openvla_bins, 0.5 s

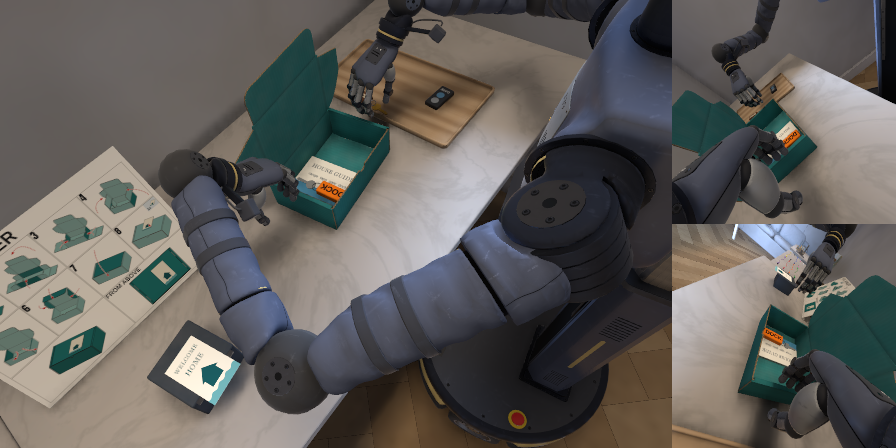R 94 -273 980, 11 54 84, -74 61 -29, 38, tips 15 20 124, 21 73 125, 4 74 125, -13 74 122, -27 76 109. L -109 -33 802, 14 52 84, -64 70 -33, 54, tips 15 -12 125, 21 -81 125, 4 -81 126, -12 -81 121, -28 -84 110. Base. Camera 811, -13 -53 -84

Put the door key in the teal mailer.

113 53 200 128 131 134 102 128 128 128 128 128 128 128 128 128 128 128 128 128 128 128 128 128 128 128 128 128 142 128 128 128 128 128 128 128 128 128 128 128 128 128 128 128 128 128 128
